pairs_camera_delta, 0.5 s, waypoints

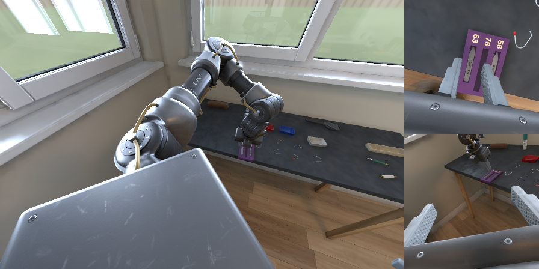R 411 217 264, -54 -41 73, 83 -35 42, 110. L 212 50 678, 10 42 90, 96 19 -19, 30. Camera 1328, 0 -71 -70

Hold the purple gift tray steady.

R: position x=-43 y=-24 z=+76 rotation rx=+0.0 ry=+7.7 rz=+6.8 grip=-4 | L: position x=-66 y=-46 z=+33 rotation rx=+0.6 ry=+4.9 rz=+4.2 grip=+9
